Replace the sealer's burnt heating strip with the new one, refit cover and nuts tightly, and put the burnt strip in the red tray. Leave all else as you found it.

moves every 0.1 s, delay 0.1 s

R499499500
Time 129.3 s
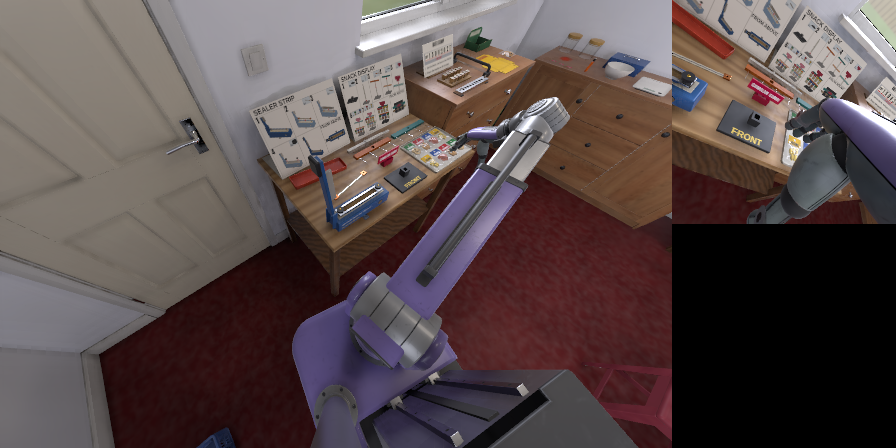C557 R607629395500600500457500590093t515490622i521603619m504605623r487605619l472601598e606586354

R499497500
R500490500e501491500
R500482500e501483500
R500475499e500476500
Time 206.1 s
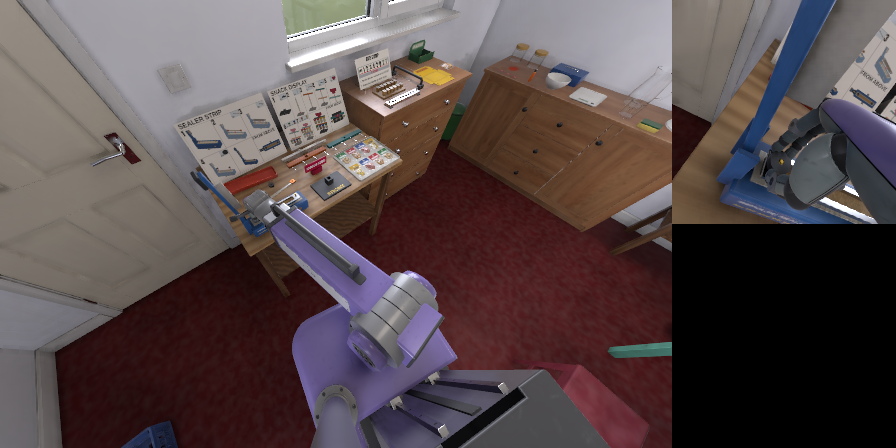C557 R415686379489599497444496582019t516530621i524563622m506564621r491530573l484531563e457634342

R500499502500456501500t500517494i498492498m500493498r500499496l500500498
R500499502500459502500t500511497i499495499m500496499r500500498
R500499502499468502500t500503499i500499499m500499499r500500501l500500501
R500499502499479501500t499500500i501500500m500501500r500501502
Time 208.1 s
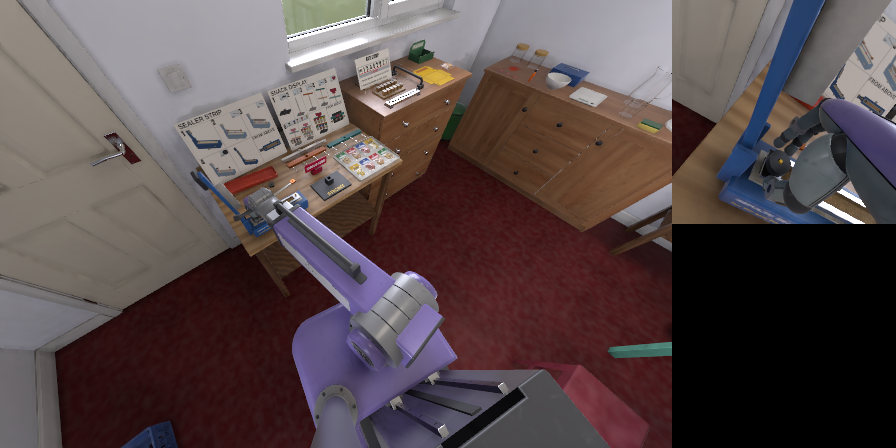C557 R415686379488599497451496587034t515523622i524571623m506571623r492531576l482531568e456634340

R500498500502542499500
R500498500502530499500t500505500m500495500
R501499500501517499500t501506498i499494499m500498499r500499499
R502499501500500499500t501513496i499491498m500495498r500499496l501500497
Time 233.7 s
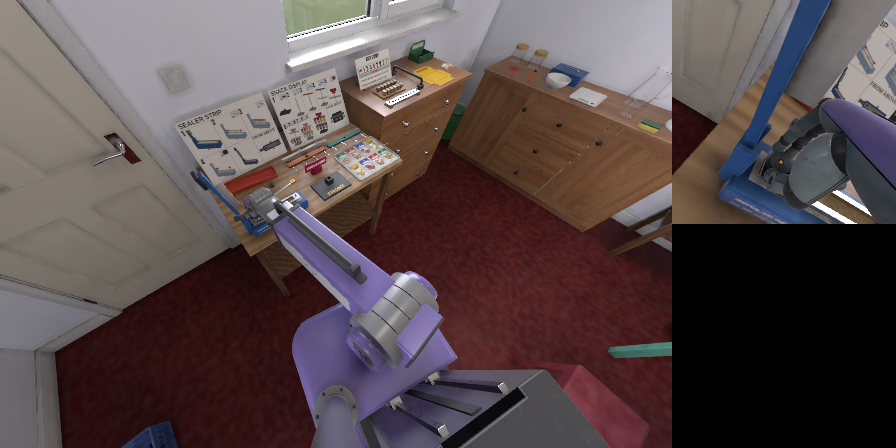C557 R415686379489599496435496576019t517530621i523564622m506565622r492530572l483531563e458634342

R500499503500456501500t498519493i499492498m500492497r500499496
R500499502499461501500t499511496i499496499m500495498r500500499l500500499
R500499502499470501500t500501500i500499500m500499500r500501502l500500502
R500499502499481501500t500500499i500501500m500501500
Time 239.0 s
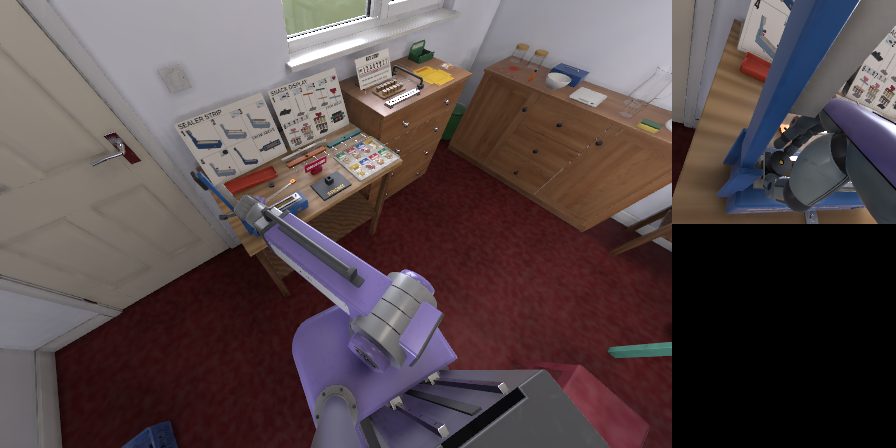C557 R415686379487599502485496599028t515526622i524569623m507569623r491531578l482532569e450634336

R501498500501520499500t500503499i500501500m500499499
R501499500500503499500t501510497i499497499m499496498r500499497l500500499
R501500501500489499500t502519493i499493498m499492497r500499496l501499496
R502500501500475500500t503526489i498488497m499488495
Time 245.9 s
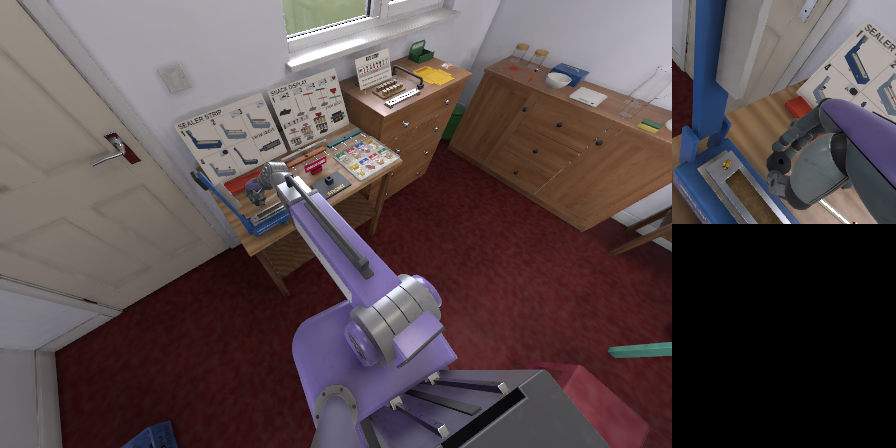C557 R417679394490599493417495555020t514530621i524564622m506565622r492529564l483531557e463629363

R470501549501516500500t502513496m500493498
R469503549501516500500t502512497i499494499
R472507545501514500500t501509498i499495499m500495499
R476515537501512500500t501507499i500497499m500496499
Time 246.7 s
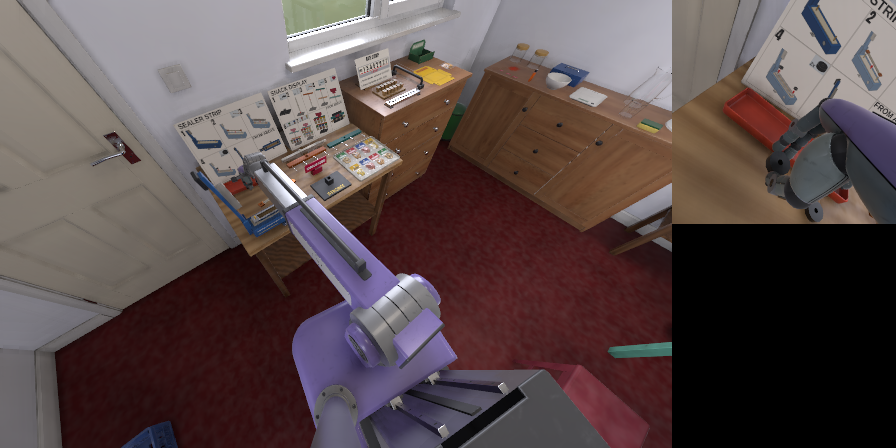C557 R399691423488599496439495579022t514528622i523565623m507565623r492529565l483531558e440637386

R501523499r500501504l500500506
R501518499t500502499i500500499r500501504l500500506
R501514499t501503499i500499499r500500503
R501511499t501505499i499498500m500497500r500500501
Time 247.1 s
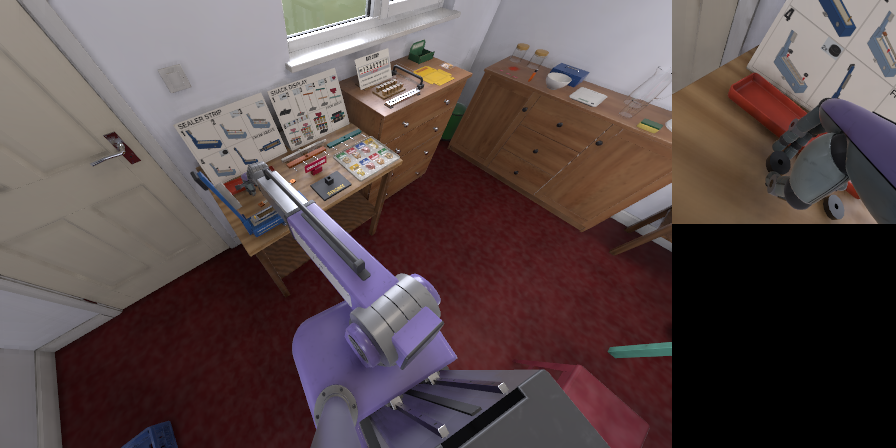C557 R399700424488599497439495579023t514528622i524566623m507566623r492530572l482531564e440646386

R501507500t501508498i499496500m499496499r500499498l501500500
R501505500t501513496i499493499m499493498r500499496l501500497
R501504500t501507498i500496499m500496498r500499498l501500498
Rt500501500i500500499m501500500r500500501l500500501
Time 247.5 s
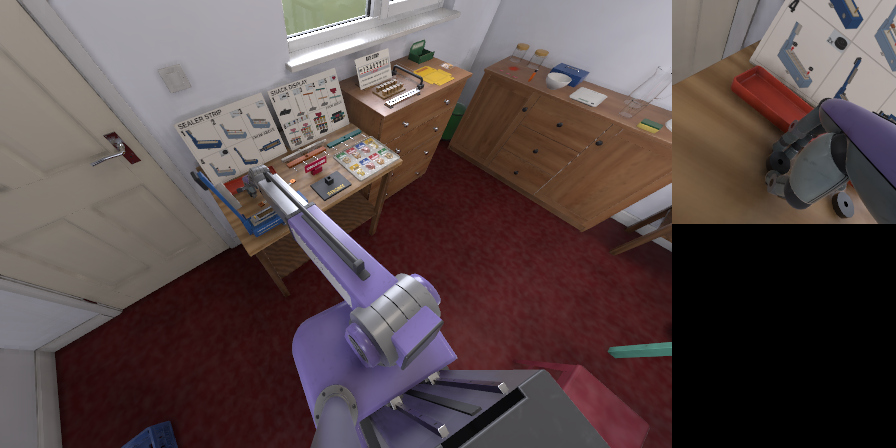C557 R399704424488599497439495579021t515529622i523565623m506565623r492529571l483531563e440650386

Rt500499500i500501500m501501500r500501502
Rt500498500i500502500m500502500
hold
Rt500498500i500502500m500502500
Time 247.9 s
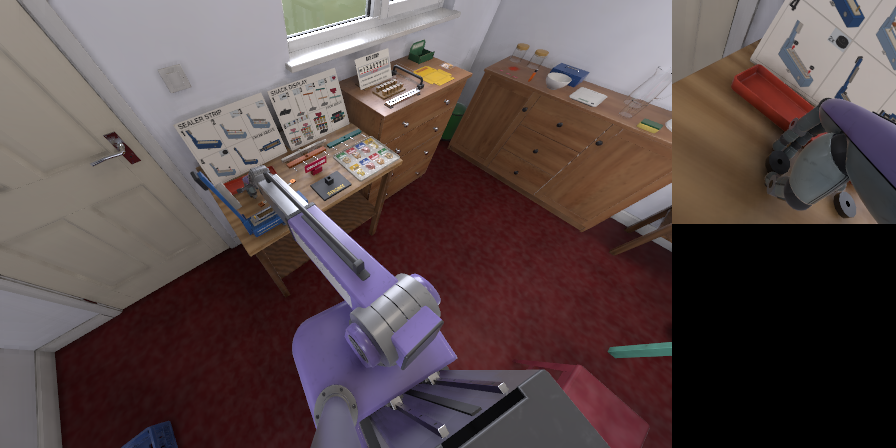C557 R399704424488599497439495579025t515527622i524567623m507567623r492530573l482531565e440651386

Rt500496500i500504500m500505500r500500501l500500501
Ri500504500r500500503l500501502
Rr499501503l500502504
Ri500502500r499501503l500501505
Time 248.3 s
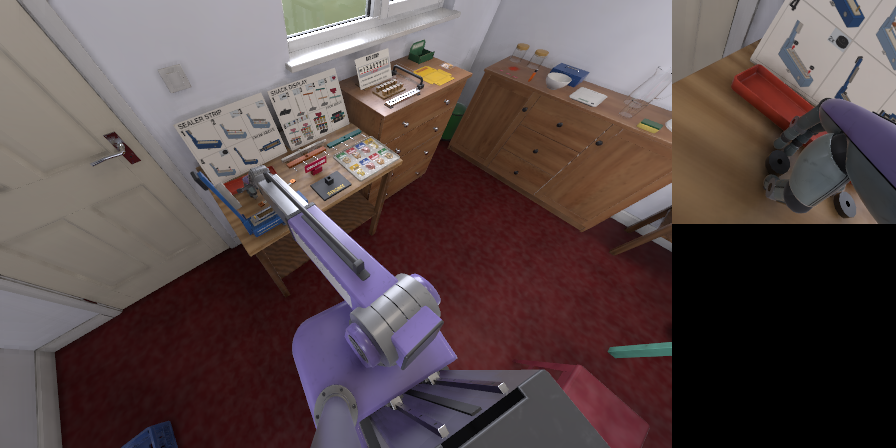C557 R399704424488599497439495579032t515524622i524571623m507571623r492530575l482531566e440651386

Rl500501502
Rr500500501l500501502
Rl500501502
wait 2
R502495499
R502490499
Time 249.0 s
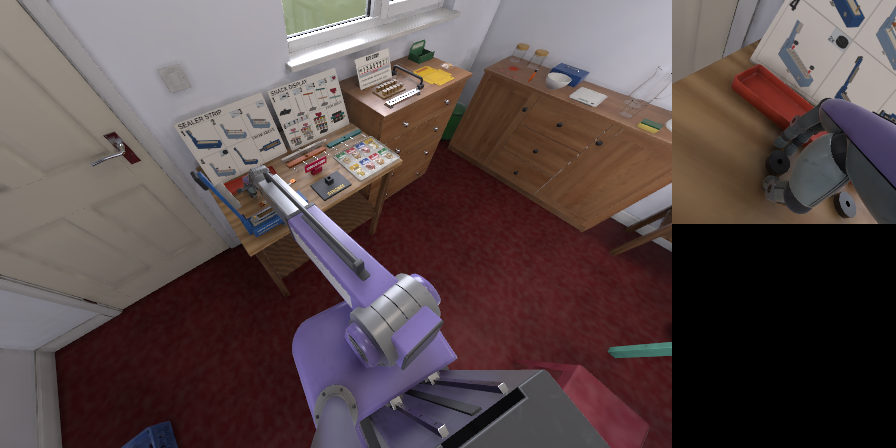C557 R399704424488599497439495579034t515523622i524572623m507572623r491531578l482532570e440651386

R501485499
R501482500
R501474500
R502466499t500498500i500502500m500502500
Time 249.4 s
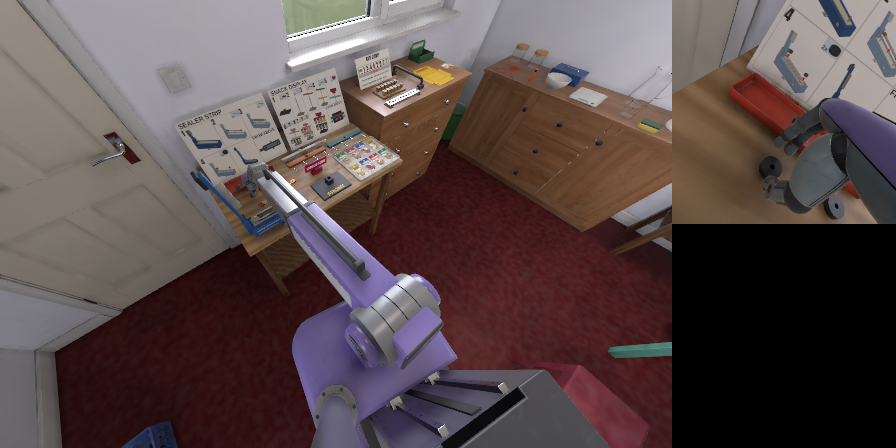C557 R399698424488599497439495579034t515523622i524572623m507572623r491531578l482532570e440646386

R508459494500500499500t500495500i500505500m500505500
R516457487t500492500i500508500m500508500
R529466476501500497500i500506500
R539479467501500496500
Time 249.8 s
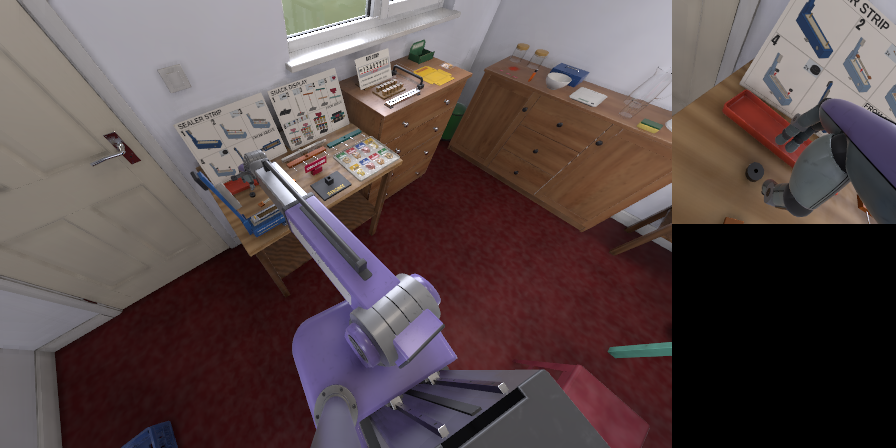C557 R405681419490599498439495579047t514517622i524579623m507579623r491531578l482532570e445631380

R544488463501500496500
R544493464500500496500
R540495467500500496500
R536496471500500496500
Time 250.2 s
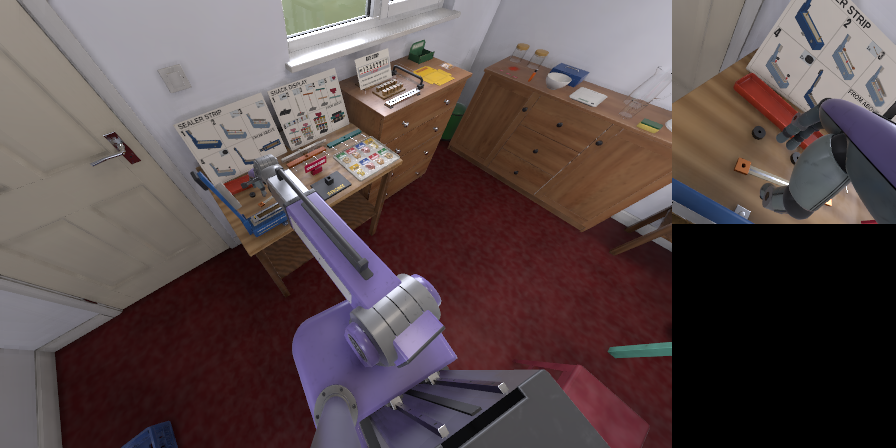C557 R420678406494600499439497579050t514515622i524580623m507580623r491531578l482532570e456627368

R532498474501501496500
R527502478
R520507484500500497500
R514512489
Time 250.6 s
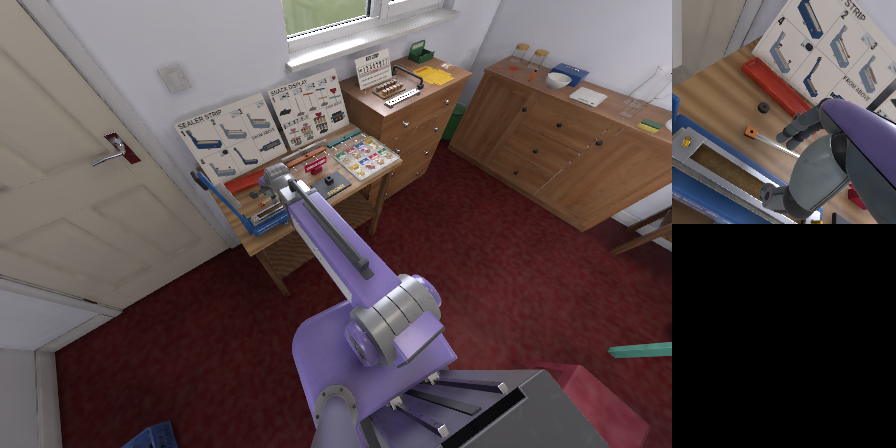C557 R433679396499600500439499580050t515515622i524580623m507580623r491531578l482532570e468627355

R507513495
R503512498
R501506500
hold
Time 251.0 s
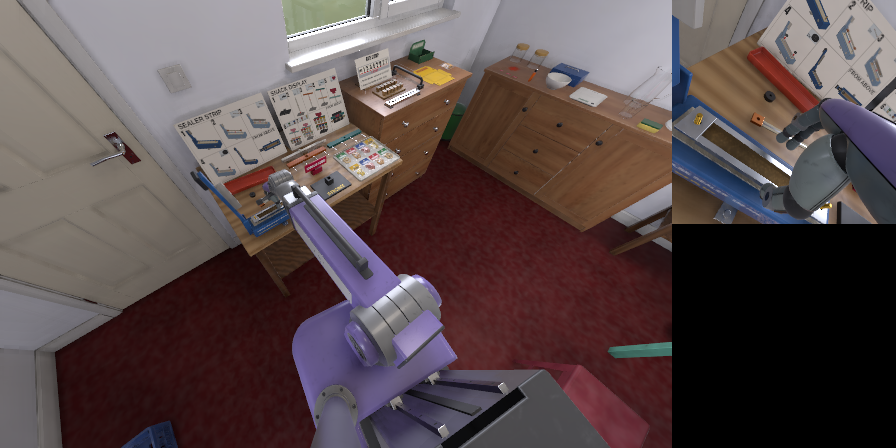C557 R434683394500600500439500579050t515515622i524580623m507580623r491531578l482532570e469630354

hold
R500506500
R500512500500499500500
R500515500
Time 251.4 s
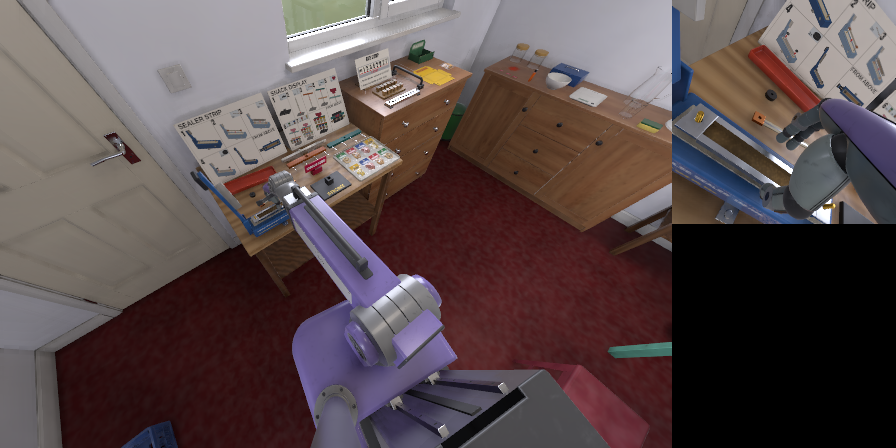C557 R434685394500600500439500579050t515515622i524580623m507580623r491531578l482532570e469631354

R501512500
R501510500
R501507500
hold
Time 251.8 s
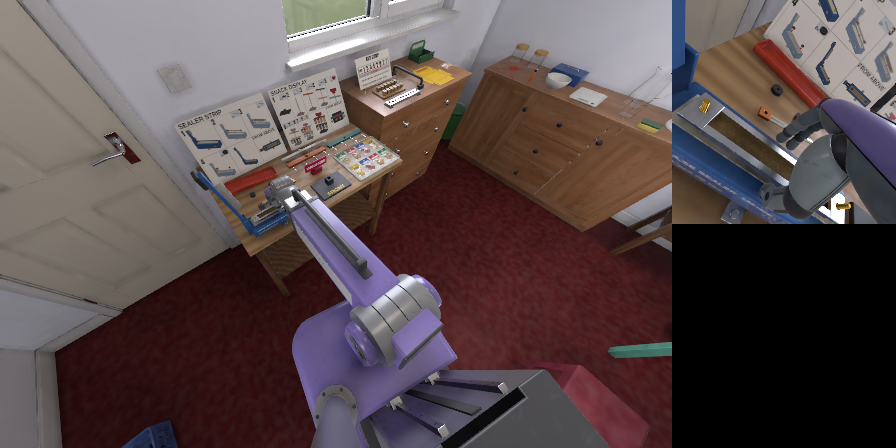C557 R434690394500600500439500579050t515515622i524580623m507580623r491531578l482532570e468635354

hold
Rt500503500i500498500m500498500
Rt500506500i500494500m500495500
Ri500491500m500491500
Rt500507500i500495500m500495500
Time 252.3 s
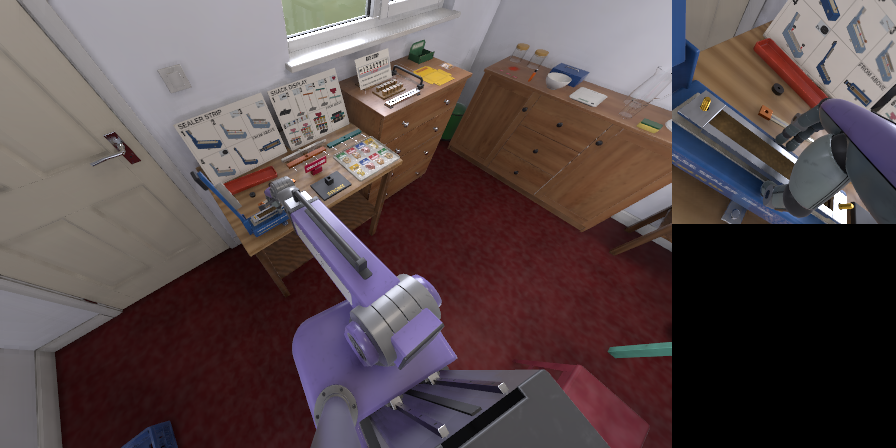C557 R434691394500600500439500579043t515519622i524576623m507577623r491531578l482532570e468636354

Rt500506500i500495500m500495500
Rt501500500
Rt501508497i499493499m499493498r500499497l501499498
Rt502519494i499489498m499489497r500499496l501499496
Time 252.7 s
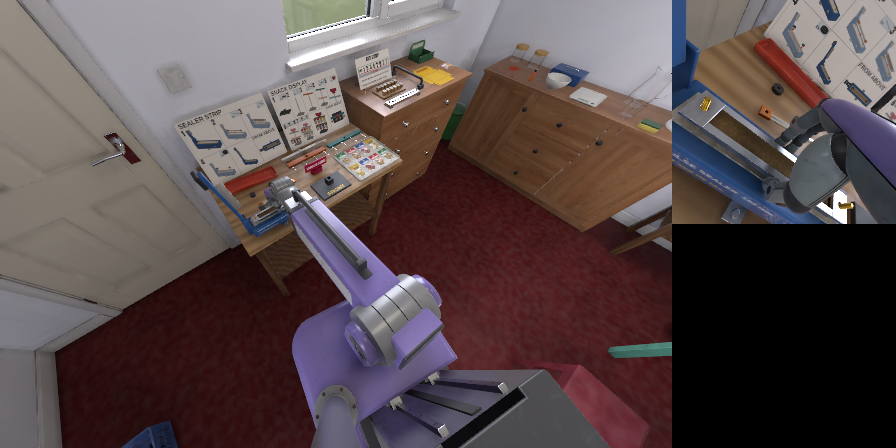C557 R434691394500600500439500579035t515521622i524571623m507571623r491531578l482532570e468636354

Rt503527490i498485497m499486495r500499496l502499496
R501498499r500499496l502500496
R501496499t503528490i498484496m499485495r500499496l502500496
R501493500t503527491r500499496l501500496
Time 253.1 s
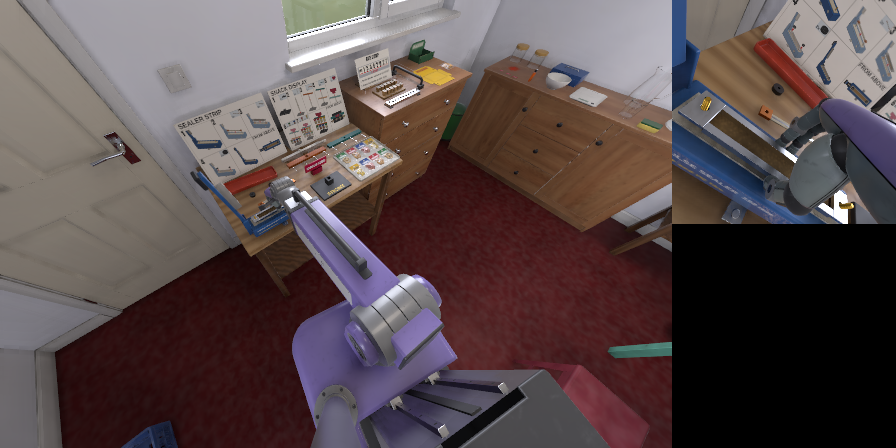C557 R434691394500600500439500579030t515523621i523569623m506569622r491530574l483531565e468636354

R501491500t502524492i499486497m500487496r500499496l501499496
R501489500t502520494i499488498m500489497r500499496l500499496
R501488500t501516495i499491498m500492497r500499496l500500496
R501488500t501513497i499493499m500493498r500499496
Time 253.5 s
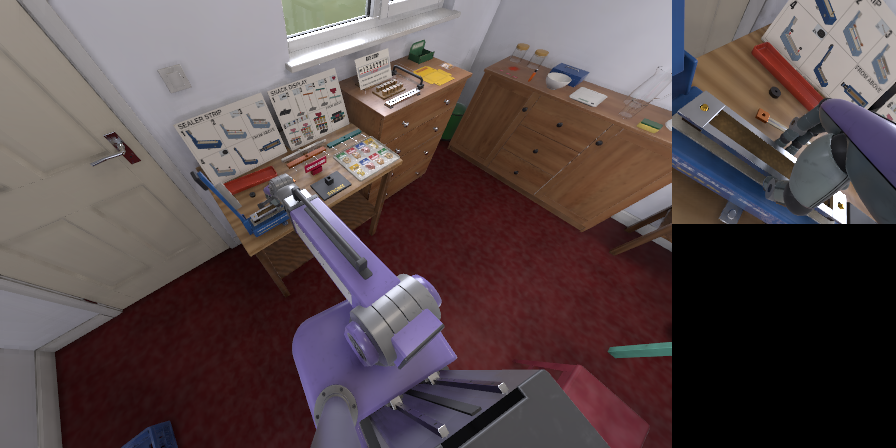C557 R434687394500600500439500579031t515523622i524568623m506569623r492529570l483530560e469634354

R501487500t500509498i499494499m500495498r500500496l500500498
R501487500t500507499i500496500m500496499r500500496
R501488500i500496499
Rt501509498
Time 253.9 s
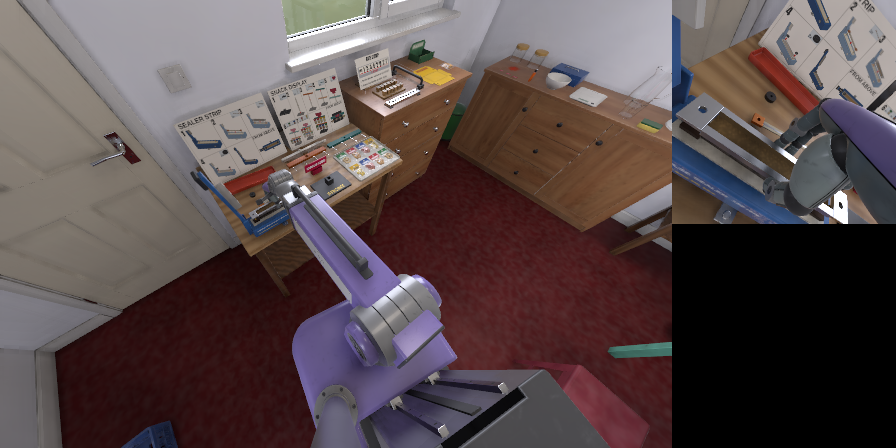C557 R434682394500600500439500579032t514521622i524568623m506569623r492528566l483531557e469630354

Rt501508498m500497499r500501498
Rt501509498m500496499l501500501
R501498499t501513497i499494499m500494498
Rt502518495i499491498m500491497
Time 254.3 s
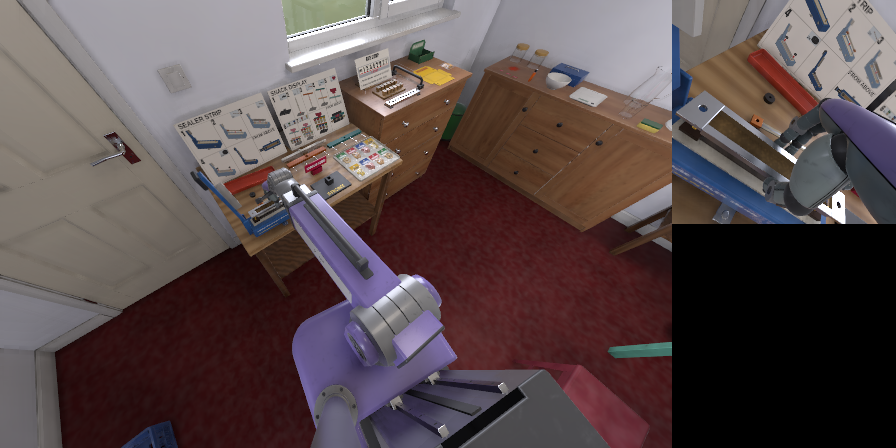C557 R434681394500600500439500579032t514521622i524568623m507569623r492529565l483531557e469629354

Rt502519495
R500499501i499490498m499490497
R497499505r500500498
R494499510
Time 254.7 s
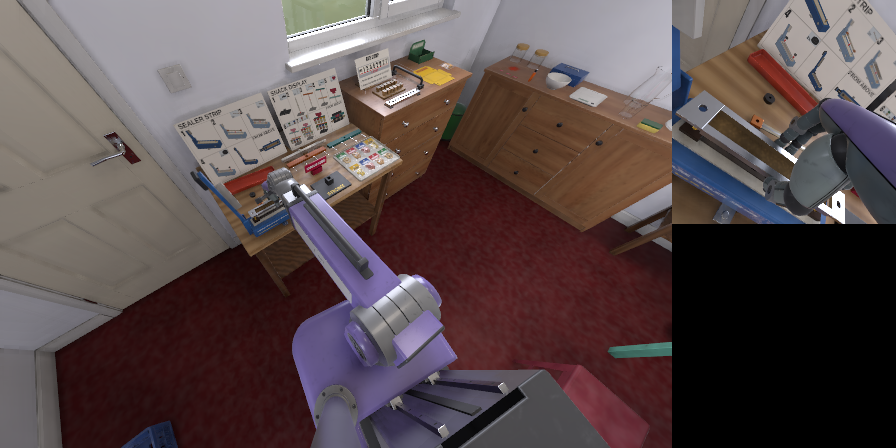C557 R434681395500600500439500579031t514522622i524568623m506568623r492529565l483531557e468628355

R490499516t502517496
R486498522
R481498528501501500500t502516496i499492498m500492497
R478498534501501499500t501515497i499493499
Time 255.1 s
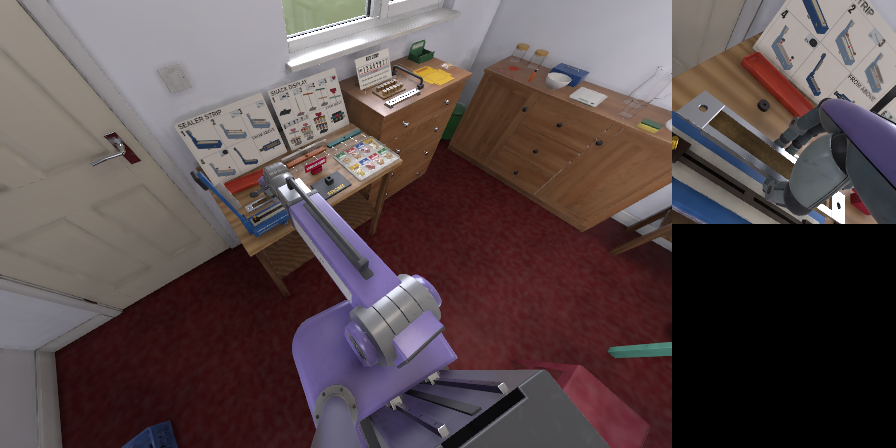C557 R429681402500600500439500579031t514522622i524567623m506568623r492529564l483531557e464628360

R474498539t501514497m500493498
R472498542
R472498542501500500500t501513497i499494499m499494498
R474500540502501500500t501511497
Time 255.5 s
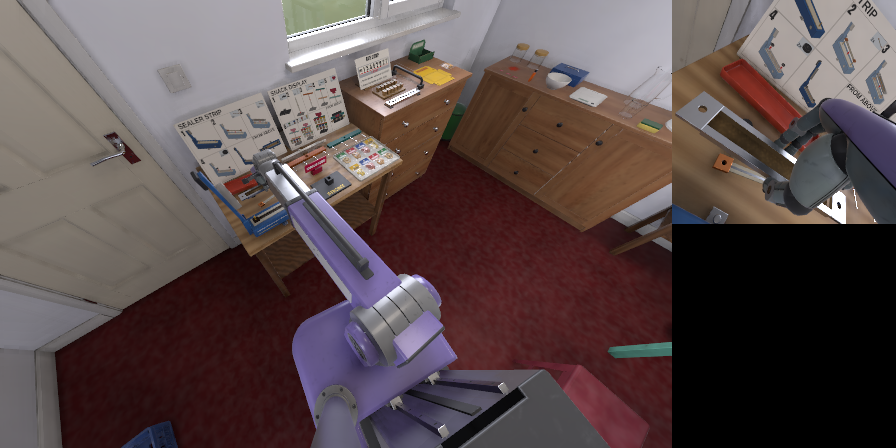C557 R416681420502600500439501579032t514521622i524568623m507568623r492529564l483531557e450628380

R477508534t501510498i499495499m500495498
R482517527501500500500t501509498i499496499
R489524516501500500500
R496527507t501511498i499495500
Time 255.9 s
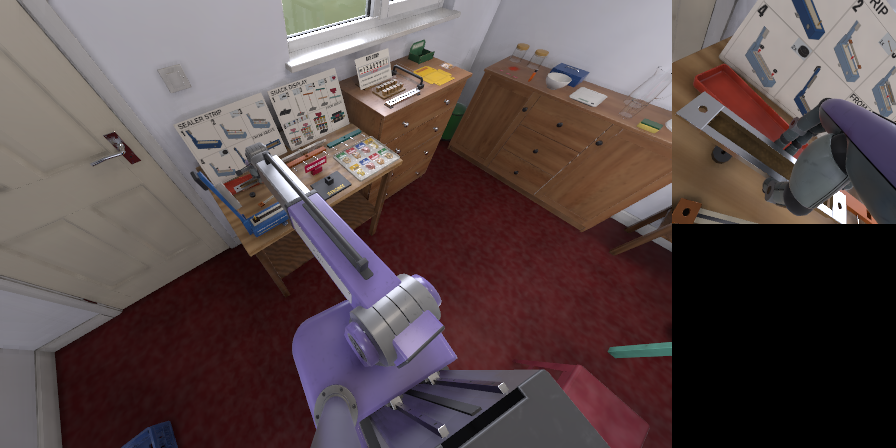C557 R409686431503600501440501580032t515521622i524568623m507568623r492529564l483531557e443632389

R500525501t501514497i499493499m499494498
R502523500t501515497m499493498
R502518499t501511498i500494499m499494499
R501514499t501508499i500496499m500496499
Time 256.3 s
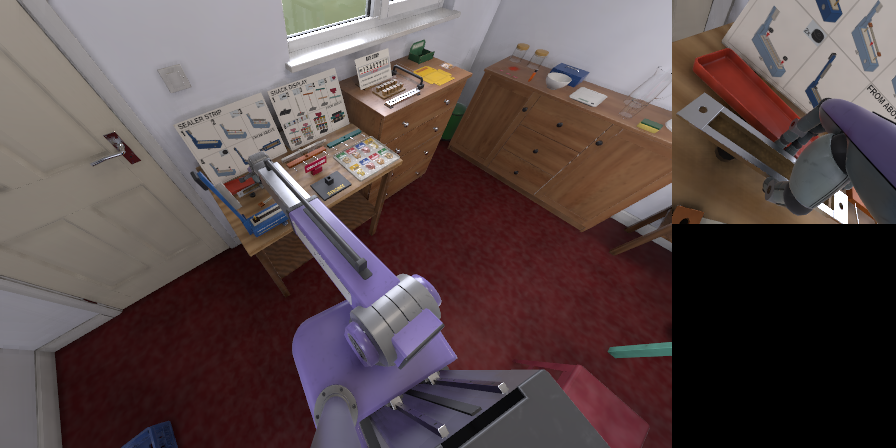C557 R408697432502600502440500580032t515522622i523568623m506568623r492529564l483531557e441643391

R501510499t500507499
R501508500t500505499i500497499m500497499r499501500l500500503
R501506499t500505499r499501502l500500505
R501505499t500504499i500498500m500498499l500500502
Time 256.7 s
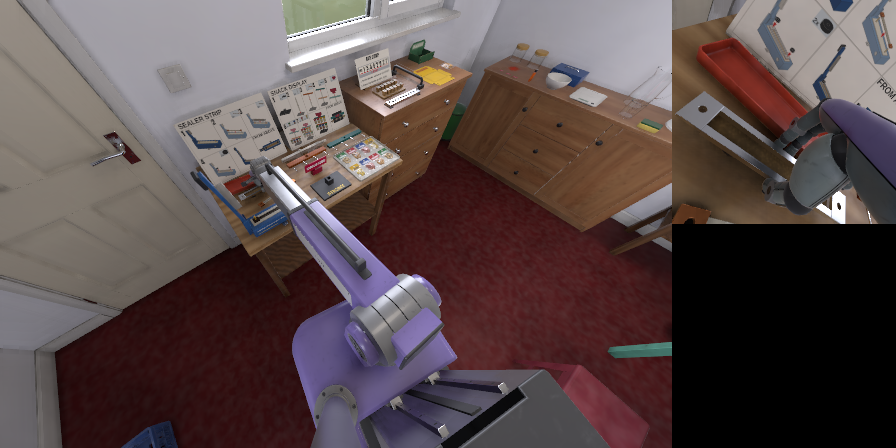C557 R408701432502600502440500580033t514521622i524568623m506568623r492529565l483531558e441646391

Rt500502500i500499500m500499500r500500499l501500500
Rt500501500i499500500m500501500l501500498
Rt500499500i500501500l501500498
Ri500501500m500501500
Rt500499500i500501500m500501500
Rt500497500i500503500m500503500
Rt500495500i500508500m500508500r500500503l500500502
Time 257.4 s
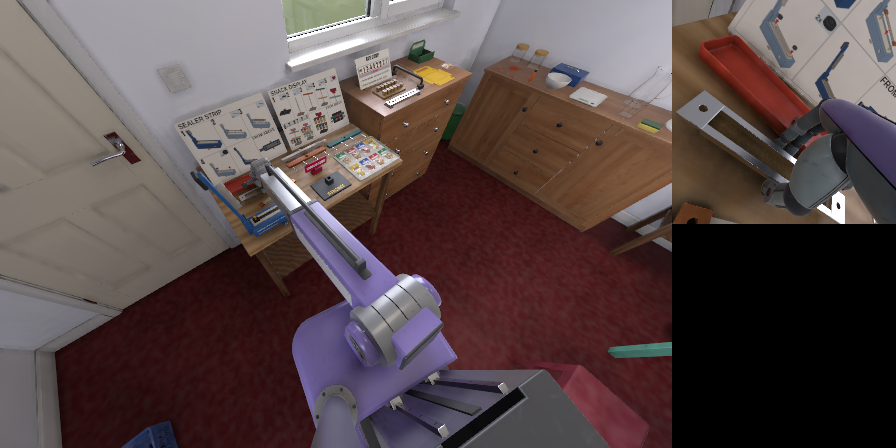C557 R408702432502600502440500580036t514519622i524569623m506570623r492529565l483530557e441647391

Rt501494500i500510500m500510500l500500505
Rt501497500r500499506l500501510
Rt501500500r500500506l499501507
Rr500500505l500501504
